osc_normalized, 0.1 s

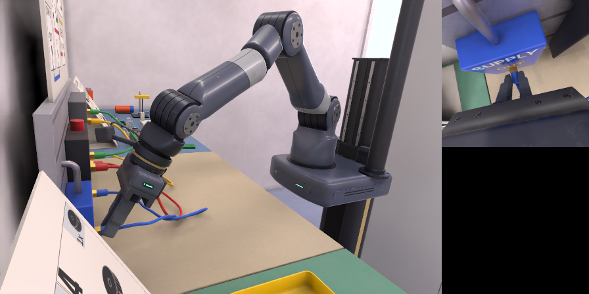R 726 238 932, 50 0 -86, 0 -100 0, 15. Base. Camera 755 705 1209, -42 -86 -27, -90 42 7

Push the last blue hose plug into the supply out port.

[-0.029, 0.005, 0.043, 0.000, 0.000, 0.000, 0.42, 0.000, 0.000, 0.000]
